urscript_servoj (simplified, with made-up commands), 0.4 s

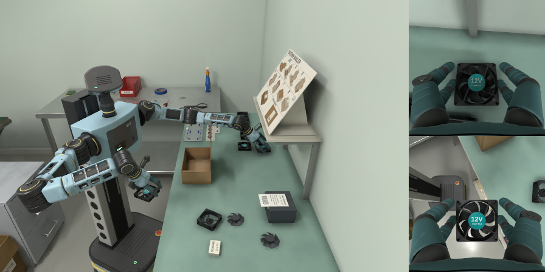R joints 90 74 -78 126 -66 78 -128, 379 -168 945, 0 47 -88, 100 0 0, 76, tips 19 -46 131, 19 46 131, -19 46 132, -19 -46 132. L joints 56 50 -44 58 -142 55 -55, 682 540 837, 61 35 -71, 49 -87 0, 76, tips 19 46 131, 19 -46 131, -19 -46 132, -19 45 132. Torso joints 589. Base. Camera 1016 -862 1698, -40 77 -49, 89 45 -3
right: servoj([1.5754, 1.2902, -1.3585, 2.1957, -1.1435, 1.3552, -2.2307])
right: rq_move(83)
right: set_thumb([0.019, -0.046, 0.131])
right: set_index([0.019, 0.046, 0.131])
right: set_middle([-0.019, 0.046, 0.132])
right: set_ring([-0.019, -0.046, 0.132])
left: servoj([0.9817, 0.8702, -0.7709, 1.0181, -2.4732, 0.9591, -0.9592])
left: rq_move(81)
left: set_thumb([0.019, 0.046, 0.131])
left: set_index([0.019, -0.046, 0.131])
left: set_middle([-0.019, -0.046, 0.132])
left: set_ring([-0.019, 0.045, 0.132])
set_torso([0.589])
set_base([0.000, 0.000, 0.0000])

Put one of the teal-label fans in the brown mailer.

right: servoj([1.5759, 1.2911, -1.3580, 2.1973, -1.1435, 1.3553, -2.2299])
right: set_middle([-0.019, 0.033, 0.132])
right: set_ring([-0.019, -0.031, 0.132])
left: servoj([0.8731, 1.1773, -0.7012, 1.5041, -2.3008, 1.1522, -0.9009])
left: rq_move(83)
left: set_middle([-0.019, -0.032, 0.132])
left: set_ring([-0.019, 0.031, 0.132])
